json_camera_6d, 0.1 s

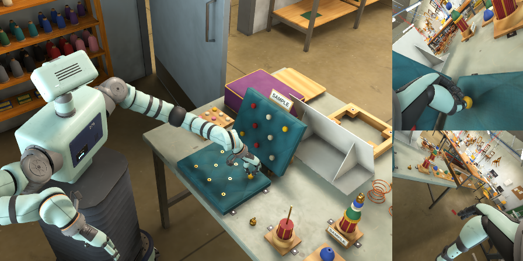R -263 336 1032, 1 73 68, 92 26 -30, 81, tips 13 -10 103, 18 89 104, 3 90 105. L 233 180 1573, 1 74 68, -100 -4 6, 5, tips 13 -31 104, 18 -48 105, 3 -50 105. Base. Camera 1255, -1 -74 -68
{"right": {"position": [-0.263, 0.336, 1.032], "rotation": [0.396, -0.625, 0.672, 0.918, 0.264, -0.296], "gripper": 0.081, "thumb": [0.013, -0.010, 0.103], "index": [0.018, 0.089, 0.104], "middle": [0.003, 0.090, 0.105]}, "left": {"position": [0.233, 0.180, 1.573], "rotation": [-0.068, 0.675, -0.735, -0.998, -0.037, 0.059], "gripper": 0.005, "thumb": [0.013, -0.031, 0.104], "index": [0.018, -0.048, 0.105], "middle": [0.003, -0.050, 0.105]}, "base": [0.000, 0.000, 0.000]}

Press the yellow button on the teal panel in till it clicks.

{"right": {"position": [-0.263, 0.336, 1.032], "rotation": [0.396, -0.626, 0.672, 0.918, 0.264, -0.295], "gripper": 0.081, "thumb": [0.013, -0.010, 0.103], "index": [0.018, 0.089, 0.104], "middle": [0.003, 0.090, 0.105]}, "left": {"position": [0.233, 0.185, 1.578], "rotation": [-0.069, 0.675, -0.735, -0.998, -0.037, 0.060], "gripper": 0.000, "thumb": [0.013, -0.037, 0.103], "index": [0.018, -0.044, 0.104], "middle": [0.003, -0.048, 0.105]}, "base": [0.000, 0.000, 0.000]}
